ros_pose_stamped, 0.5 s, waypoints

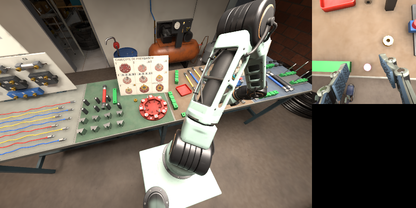R 305 -387 101, 41 11 -91, 24 -97 0, 65. Base. Camera -10 116 705, 56 -15 -82, -26 -97 0
pose: {position: {x: 0.3054, y: -0.3875, z: 0.1006}, orientation: {x: -0.969, y: -0.118, z: -0.214, w: 0.029}}
gripper: {position: 0.0647}
base: {forward: 0.0000, left: 0.0000, turn_left: 0.000}

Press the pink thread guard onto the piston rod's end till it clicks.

pose: {position: {x: 0.3032, y: -0.3882, z: 0.0705}, orientation: {x: -0.969, y: -0.118, z: -0.213, w: 0.029}}
gripper: {position: 0.0307}
base: {forward: 0.0000, left: 0.0001, turn_left: 0.000}
